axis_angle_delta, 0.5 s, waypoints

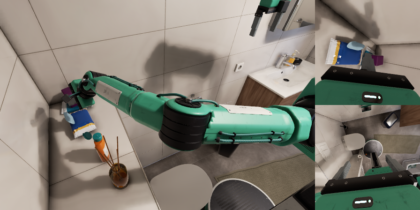R 417 80 391, 0 0 -100, 0 -100 0, 110. L 601 894 162, 50 58 -64, 73 11 67, 0. Camera -34 784 634, 66 -31 -68, -43 -90 -1

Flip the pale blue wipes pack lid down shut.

right position: 0.0 0.0 0.0
left position: -1.0 5.5 -4.2; rotation: -0.08 -0.46 0.88 0.5
